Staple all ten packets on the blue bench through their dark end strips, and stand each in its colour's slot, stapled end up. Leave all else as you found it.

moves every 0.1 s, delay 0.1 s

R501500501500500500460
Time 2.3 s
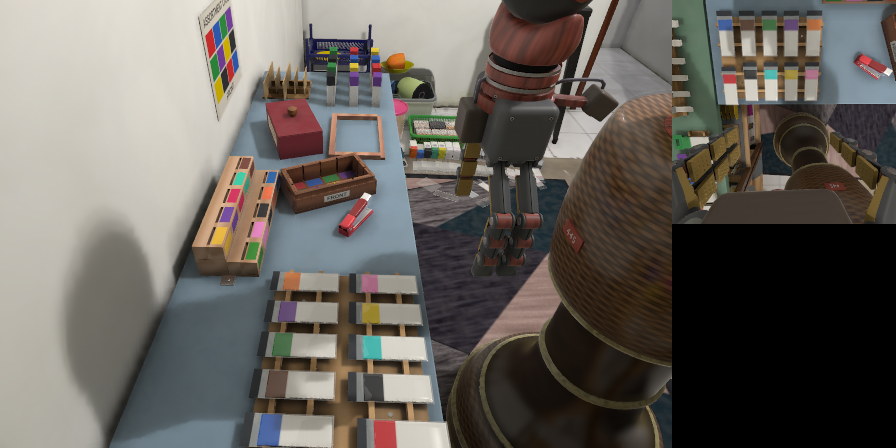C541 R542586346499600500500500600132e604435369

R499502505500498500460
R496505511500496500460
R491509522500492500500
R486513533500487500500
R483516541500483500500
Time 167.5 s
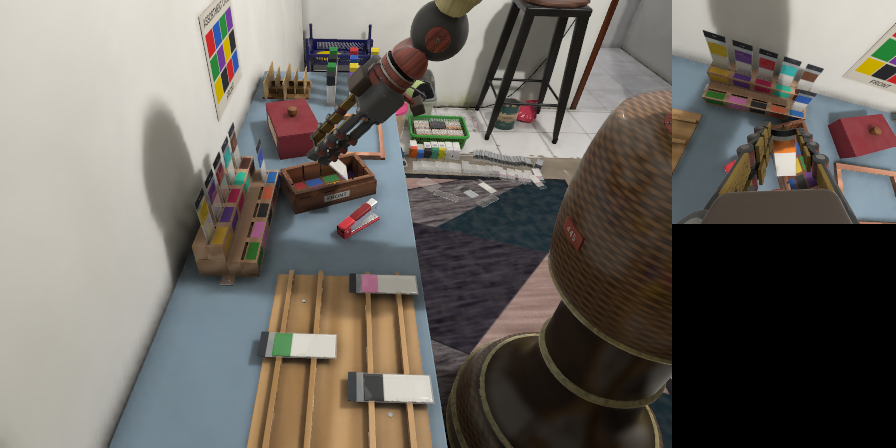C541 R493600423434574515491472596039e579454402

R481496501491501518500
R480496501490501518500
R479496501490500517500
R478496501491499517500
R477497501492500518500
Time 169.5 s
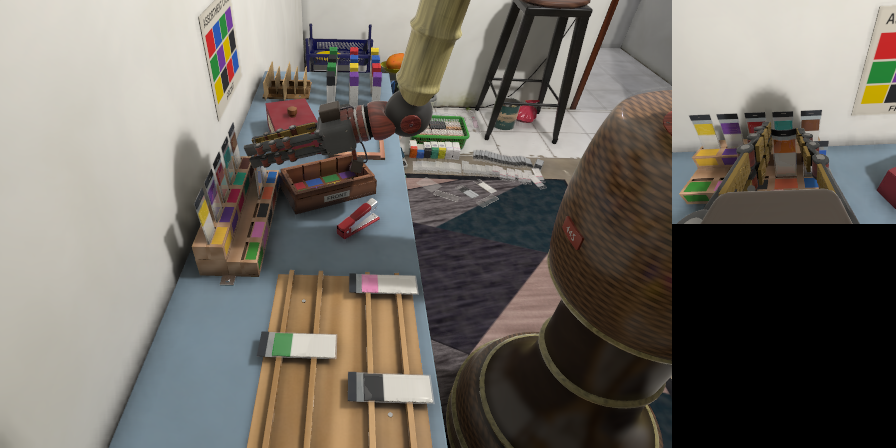C541 R466604425404526503503500600039e561486413

R501510500
R501513500
R501513500
R502511500
R502508499
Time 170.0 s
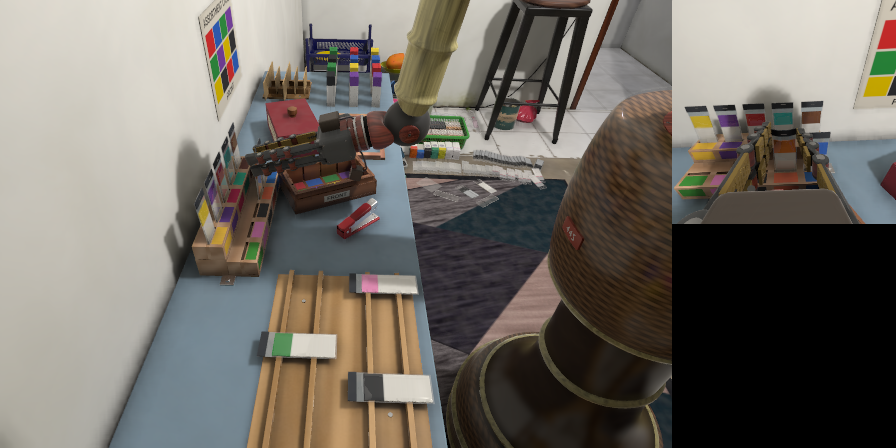C541 R466609425404526503503500600039e559491414

hold
hold
hold
R501501500500500500504
hold
hold
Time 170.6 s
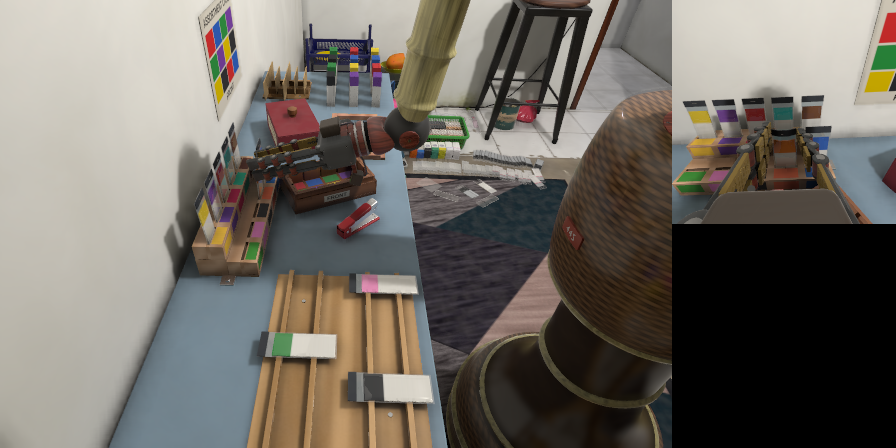C541 R466611425404526503503500600039e559493414

hold
hold
hold
R508497499
R516494497
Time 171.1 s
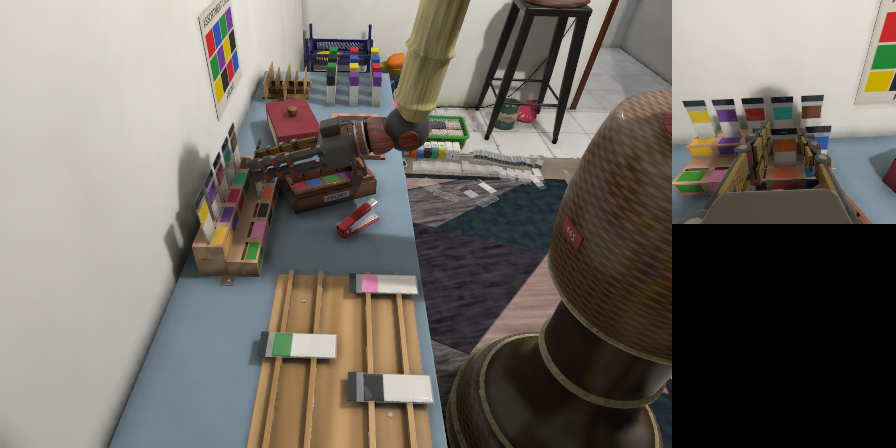C541 R466611425404527503503500600043e559493414

R523493487500500496500
R526495475500501490504
R524498463501502486500
R520502455501502483500
R517504452500501481500
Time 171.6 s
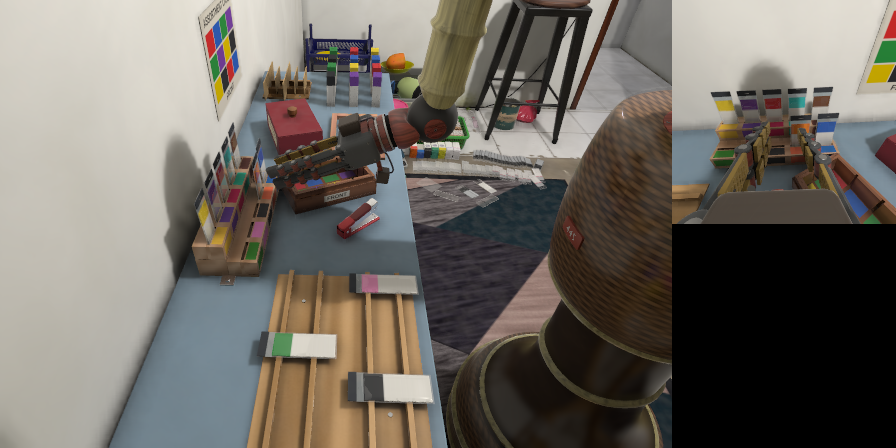C541 R478609413409541505505499600043e563481406

R516504453499499481500
R517504454498498481500
R517504455497497482500
R516504455497496482500
R516504456496496481500
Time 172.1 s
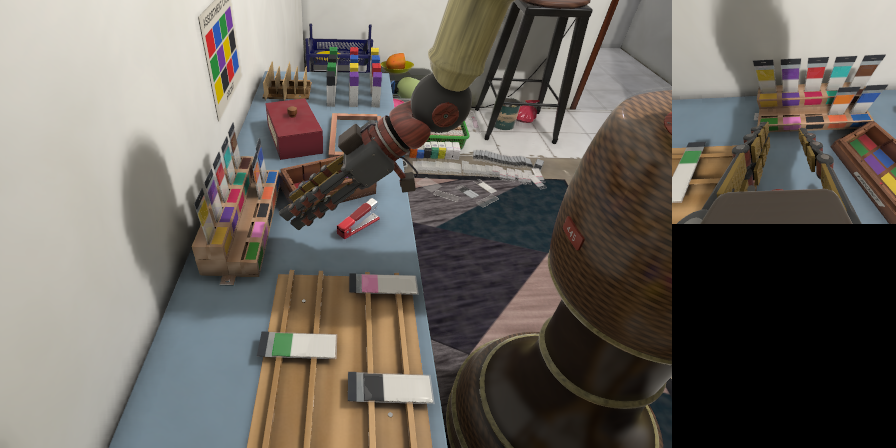C541 R486611389427568502503501600047e568466388

R515504457496497481500
R515504458496498481500
R515504457497498481500
R514504456498499482500
R514505456499499482500
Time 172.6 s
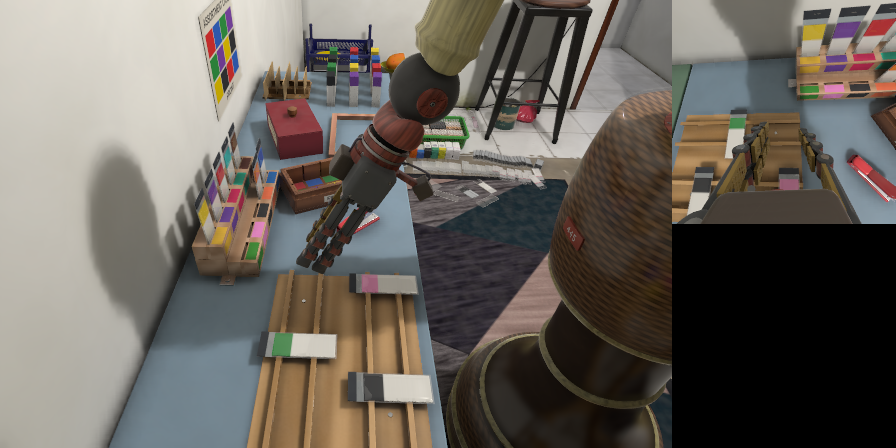C541 R493613366454589495500506600047e571459376

R515506455499500481500
R515506453501500481500
R515505451502500481500
R516506452503501482500
R516507453504501483500
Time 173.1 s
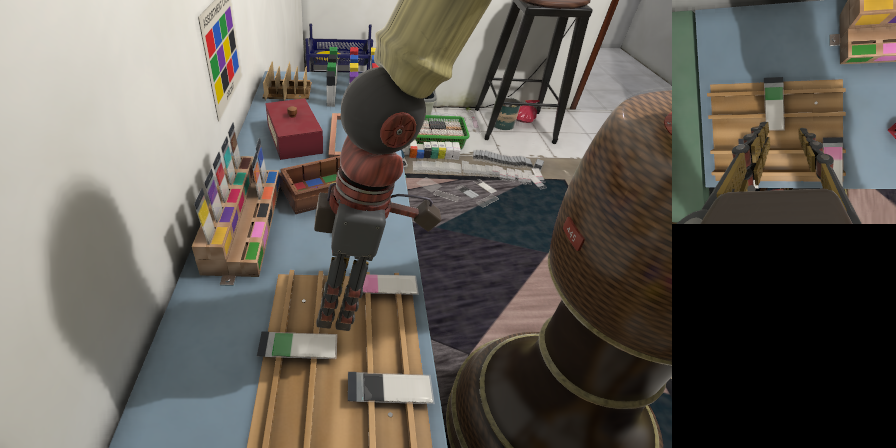C541 R501616341487599497503504600047e567461362

R515509455503500483500
R513511460501499484500
R508515475499500489500
R504517490
R501511499
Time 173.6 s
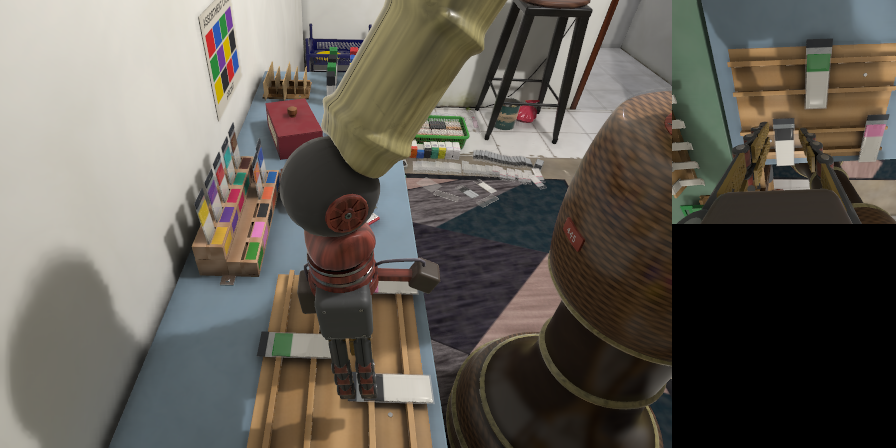C541 R507622322512599501503499600047e561472348

R501504501499500500500
hold
hold
hold
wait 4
R500505502
